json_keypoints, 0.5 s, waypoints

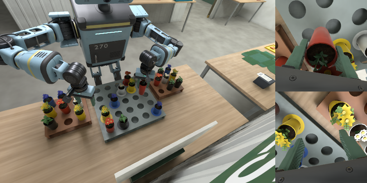R 484 -245 141, 0 1 -100, -56 -83 -1, 67. L 467 111 124, -1 0 -100, -56 -83 0, 50. Base. Camera 923 -218 708, -55 35 -76, 44 89 10
{"right": {"points": [483.9, -246.6, 260.7, 508.0, -209.3, 141.1, 459.5, -281.4, 140.4]}, "left": {"points": [467.6, 110.1, 243.9, 447.3, 81.8, 123.9, 486.3, 139.5, 123.9]}, "base": [0.0, 0.0, 0.000]}

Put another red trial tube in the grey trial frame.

{"right": {"points": [396.9, -297.6, 233.8, 420.2, -260.5, 114.0, 371.7, -332.5, 113.7]}, "left": {"points": [460.1, -4.5, 218.5, 440.8, -32.3, 98.8, 477.7, 22.2, 98.3]}}
